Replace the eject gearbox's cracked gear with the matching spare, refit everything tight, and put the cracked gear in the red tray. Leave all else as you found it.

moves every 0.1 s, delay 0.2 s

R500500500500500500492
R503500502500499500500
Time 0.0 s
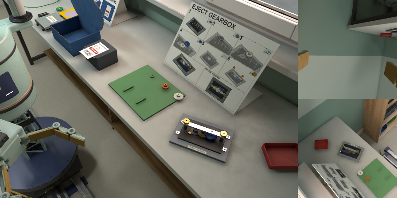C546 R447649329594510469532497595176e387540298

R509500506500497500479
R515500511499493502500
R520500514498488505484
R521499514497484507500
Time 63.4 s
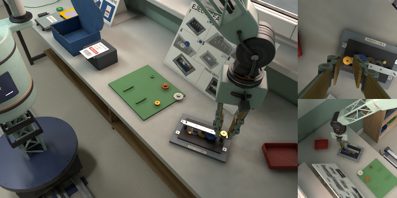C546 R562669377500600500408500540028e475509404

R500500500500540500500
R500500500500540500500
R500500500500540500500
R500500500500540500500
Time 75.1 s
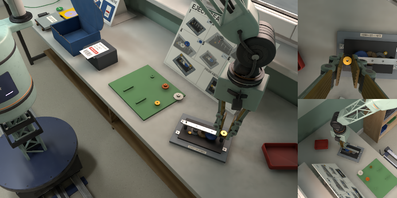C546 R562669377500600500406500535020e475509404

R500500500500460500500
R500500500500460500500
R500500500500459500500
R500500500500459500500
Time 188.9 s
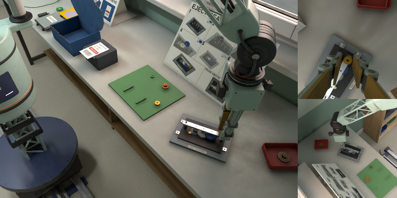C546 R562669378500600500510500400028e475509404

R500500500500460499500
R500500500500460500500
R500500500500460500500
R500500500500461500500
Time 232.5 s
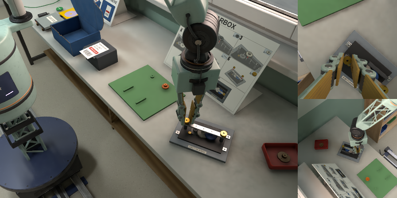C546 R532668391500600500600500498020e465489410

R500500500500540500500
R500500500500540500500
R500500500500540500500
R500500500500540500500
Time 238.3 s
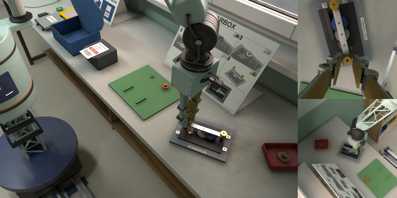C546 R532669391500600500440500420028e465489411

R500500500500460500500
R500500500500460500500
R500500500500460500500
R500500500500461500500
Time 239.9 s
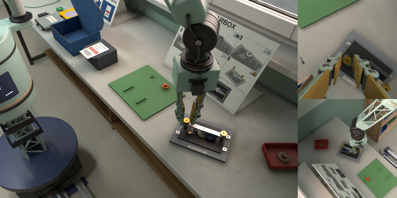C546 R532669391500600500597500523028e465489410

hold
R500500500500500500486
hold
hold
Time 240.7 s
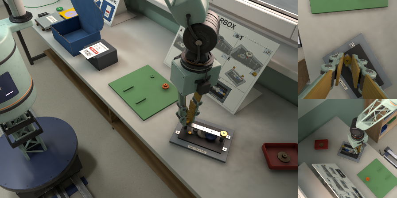C546 R532669391500600500591500542020e465489410

R500500500500511500504
R500500500500527500500
R500500500500537500500
R500500500500540500500
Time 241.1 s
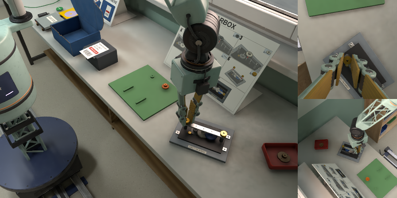C546 R532669391500600500597500523020e465489410

R500500500500540500500
R500500500500540500500
R500500500500540500500
R500500500500540500500
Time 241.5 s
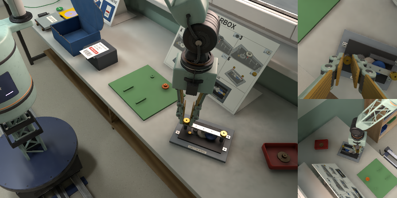C546 R532669391500600500593500463020e465489410

R500500500500540500500
R500500500500539500500
R500500500500540500500
R500500500500540500500
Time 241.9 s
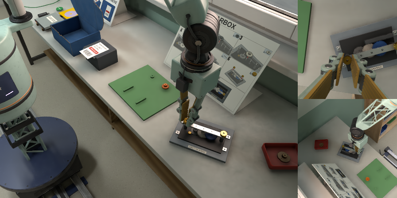C546 R532669391500600500555500416020e465489410

R500500500500540500500
R500500500500540500500
R500500500500540500500
R500500500500539500500
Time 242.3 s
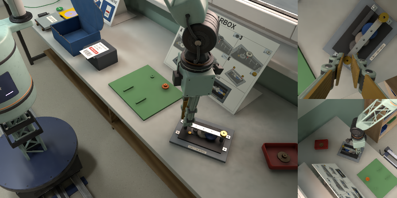C546 R532669391500600500496500400020e465489410

R500500500500540500500
R500500500500540500500
R500500500500540500500
R500500500500540500500
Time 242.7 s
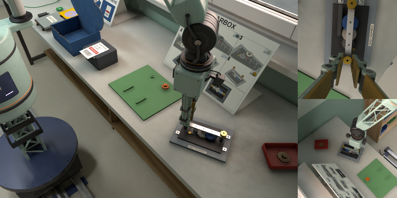C546 R532669391500600500439500420020e465489411

R500500500500540500500
R500500500500540500500
R500500500501539500500
R500500500501540500500
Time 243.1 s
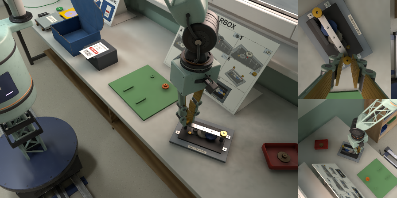C546 R532669391500600500405500470020e465489411

R500500500500540500500
R500500500499540500500
R500500500500540500500
R500500500501540500500
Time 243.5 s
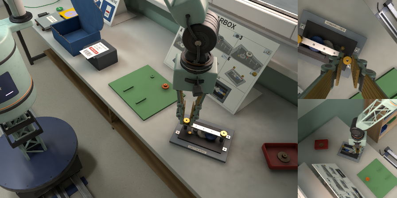C546 R532669391500600499405500531020e465489411

R500500500501540500500
R500500500499540500500
R500500500500540500500
R500500500500539500500
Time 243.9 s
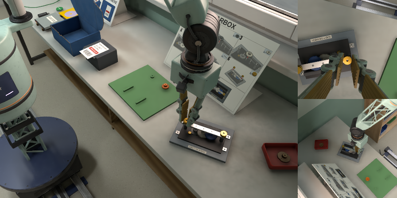C546 R532669391500600500440500580020e465489411

R500500500500540500500
R500500500500539500500
R500500500500526500500
R500500500500510500500
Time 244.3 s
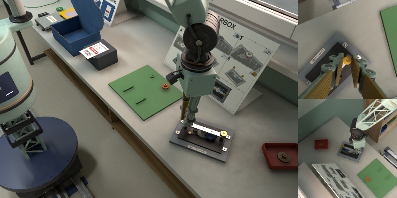C546 R532669391500600500496500600020e465490411

hold
hold
R500500500500500500510
R500500500500500500508
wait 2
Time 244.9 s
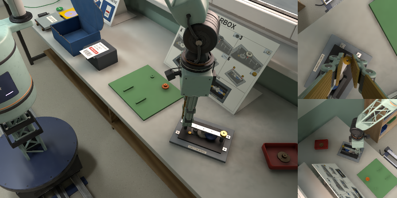C546 R532669391500600500505500600020e465490411

hold
hold
R500500500500494500500
R500500500500478500500
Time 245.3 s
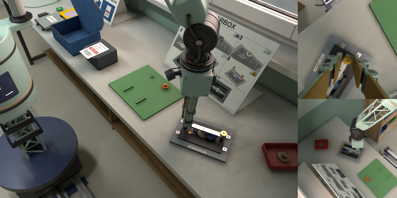C546 R532669391500600500505500600028e465490411

R500500500500465500500
R500500500500460500500
R500500500500460500500
R500500500500460500500
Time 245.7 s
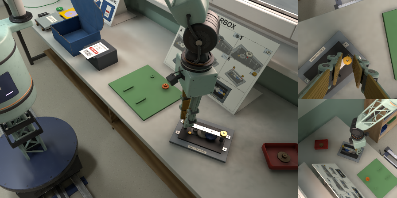C546 R532669391500600500461500592028e465490411

R500500500500460500500
R500500500500460500500
R500500500501461500500
R500500500501461500500
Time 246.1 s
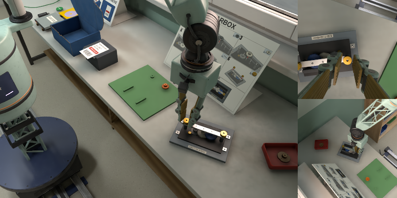C546 R532669391500600500415500552028e465489411

R500500500500460500500
R500500501500460500500
R500500500500460500500
R500501499500460500500
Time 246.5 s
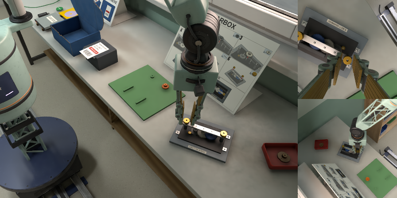C546 R532669392500600500400500494028e465489411

R500500500500460500500
R500500500500460500500
R500500500500461500500
R500500500500461500500
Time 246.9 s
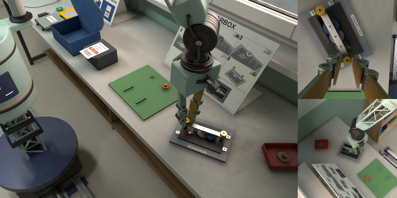C546 R532669391500600500422500437028e465490410

R500500500500460500500
R500500500500460500500
R500500500500460500500
R500500500500460500500
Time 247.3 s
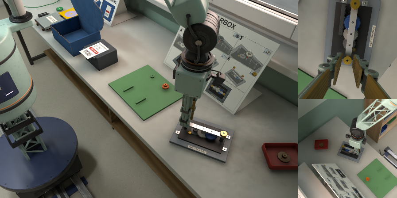C546 R532669391500600500472500404028e465490410

R500500500500460500500
R500500500500461500500
R500500500500461500500
R500500500500460500500
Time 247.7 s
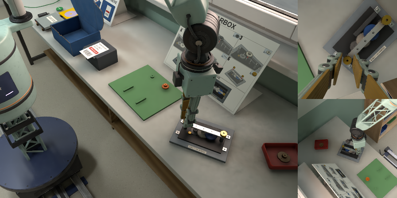C546 R532669391500600500532500405028e465490411

R500500500500460500500
R500500500500461500500
R500500500500460500500
R500500500500460500500
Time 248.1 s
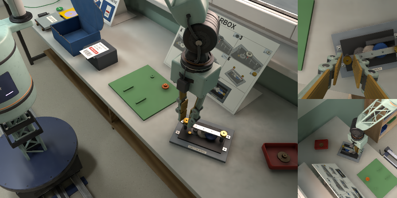C546 R532669391500600500581500441028e465490411

R500500500500460500500
R500500500500460500500
R500500500500461500500
R499500500500461500500
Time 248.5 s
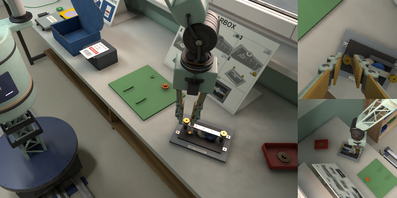C546 R532669391500600500600500499028e465490411

R500500500500469500500
R500500500500485500500
R500500500
hold
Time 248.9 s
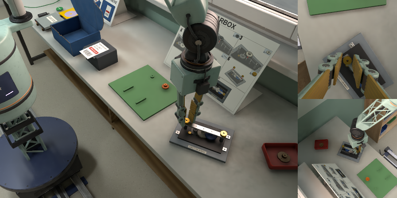C546 R532669391500600500591500541028e465489411

R500500500500501500486
hold
hold
hold
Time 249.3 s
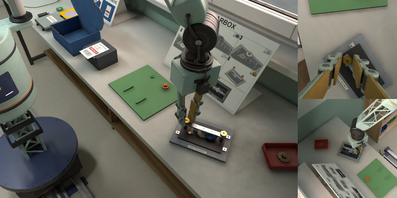C546 R532669391500600500591500540023e465489411

hold
hold
R500500500500509500493
R500500500500525500504
R500500500500537500500
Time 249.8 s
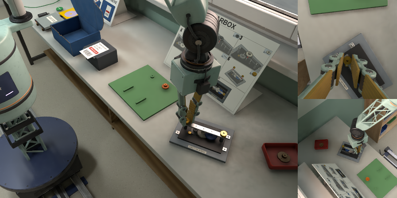C546 R532669391500600500592500539020e465489411

R500500500500540500500
R500500500500539500500
R500500500500540500500
R500500500500540500500
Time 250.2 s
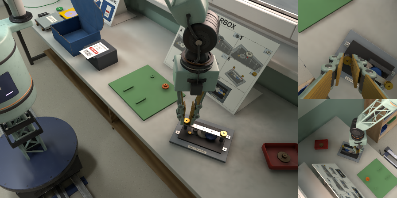C546 R532669391500600500599500486020e465490411

R500500500500540500500
R500500500500540500500
R500500500500540500500
R500500500500539500500
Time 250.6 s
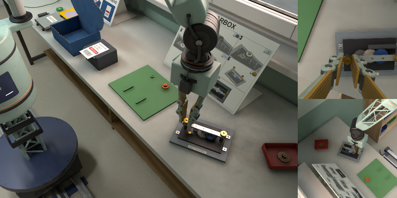C546 R532669391500600500572500431020e465490411

R500500500500540500500
R500500500500540500500
R500500500500540500500
R500500500500540500500
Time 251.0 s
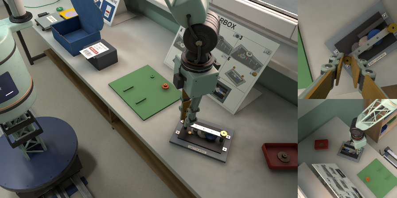C546 R532669391500600500520500402020e465490410

R500500500500540500500
R500500500500539500500
R500500500500540500500
R500500500500540500500
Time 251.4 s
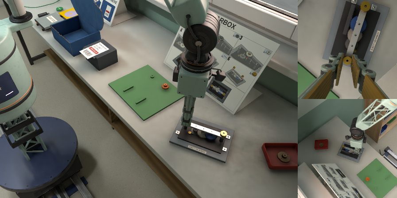C546 R532669391500600500460500408020e465490410

R500500500500539500500
R500500501500540500500
R500500501500540500500
R500500500500540500500
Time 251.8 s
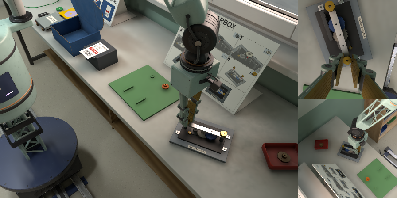C546 R532669391500600500415500448020e465489410

R500500500500540500500
R500500500501540500500
R500500500501539500500
R500500500500540500500
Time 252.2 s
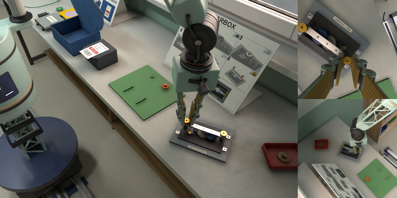C546 R532669391500600500400500507020e465489410

R500500501499540500500
R500500501500539500500
R500500500501539500500
R500500500501540500500
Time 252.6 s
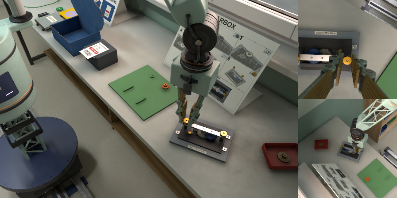C546 R532669391500600499422501563020e465489411

R500500500500540500500
R500500500500540500500
R500500500500540500500
R500500500500528500500
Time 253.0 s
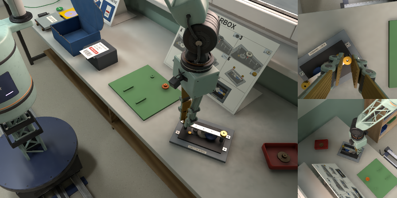C546 R532669391500600500472500596020e465490410

hold
hold
R500500500500500500510
R500500500500500500508
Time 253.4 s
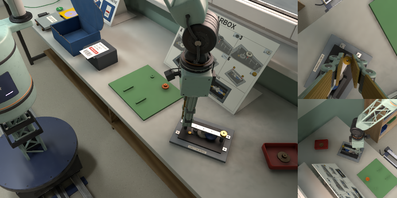C546 R532669391500600500505500600020e465489410

hold
hold
hold
R500500500500488500500
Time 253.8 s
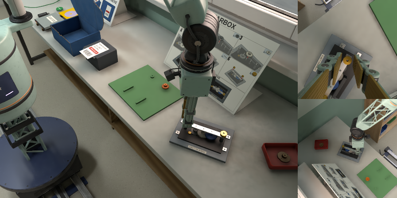C546 R532669391500600500505500600029e465489410

R500500500500471500500
R500500500500461500500
R500500500500459500500
R500500500500459500500
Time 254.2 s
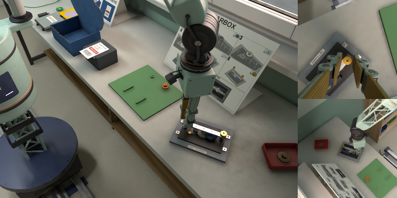C546 R532669391500600500469500595028e465489410

R500500500500460500500
R500500500500460500500
R500500500500459500500
R500500500500460500500
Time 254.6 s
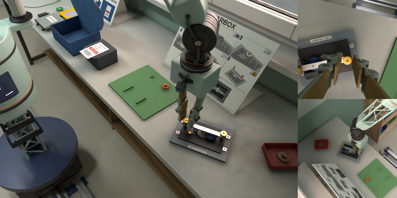C546 R532669391500600500419500559028e465489410

R500500500500460500500
R500500500500460500500
R500500500500460500500
R500500500500460500500
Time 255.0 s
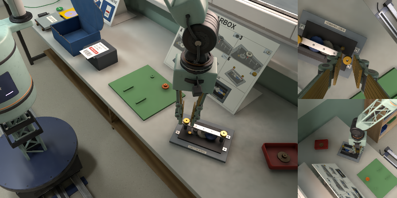C546 R532669391500600500400500501028e465489410

R500500500500459500500
R500500500500459500500
R500500500500460500500
R500500500500460500500
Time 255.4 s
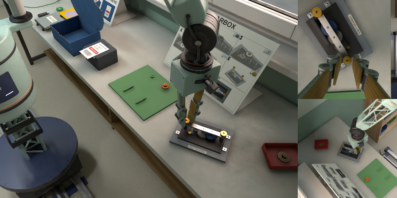C546 R532669391500600500418500442028e465489410

R500501500500460500500
R500501500500460500500
R500500500500459500500
R500499500500459500500
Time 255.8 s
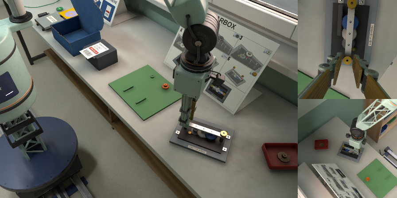C546 R532669391500600500467500406028e465490410

R500500500500460500500
R500500500500460500500
R500500500500460500500
R500500500500460500500
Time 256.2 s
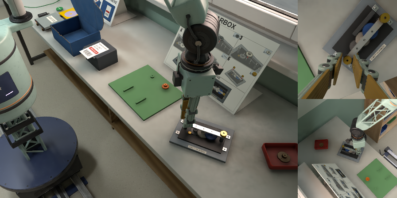C546 R532669391500600500528500404028e465490410

R500500500500460500500
R500500500500460500500
R500500500500459500500
R500500500500459500500
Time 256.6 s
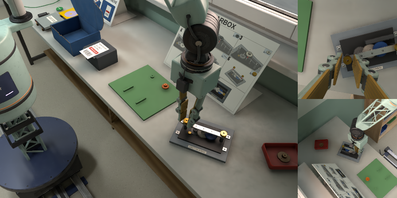C546 R532669391500600500579500438028e465490410

R500500500500460500500
R500500500500460500500
R500500500500459500500
R500500500500460500500
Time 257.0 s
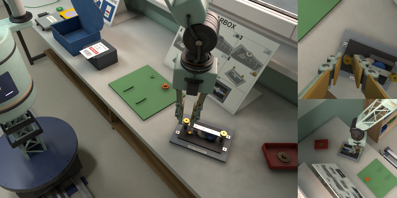C546 R532669391500600500600500496028e465490411

R500500500500460500500
R500500500500460500500
R500500500501459500500
R500500500501459500500
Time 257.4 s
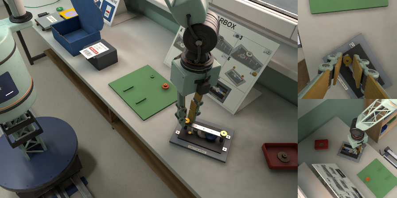C546 R532669391500600500584500555028e465490411

R500500500500465500500
R500500500500481499500
R500500500
R500500500500500500500
